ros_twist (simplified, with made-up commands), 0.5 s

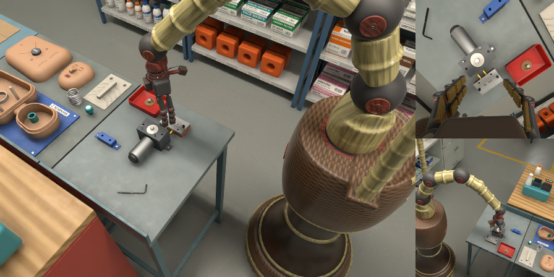R 642 74 123, 0 0 -100, 71 -71 0, 95. Base. Camera 198 716 1017, 23 -54 -81, -92 -39 -1

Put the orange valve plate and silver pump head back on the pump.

twist: {linear: {x: -0.029, y: -0.061, z: -0.076}, angular: {x: 0.00, y: 0.00, z: 1.11}}
gripper: {position: 0.119}
cmd_vel: {linear: {x: 0.000, y: 0.000}, angular: {z: 0.000}}
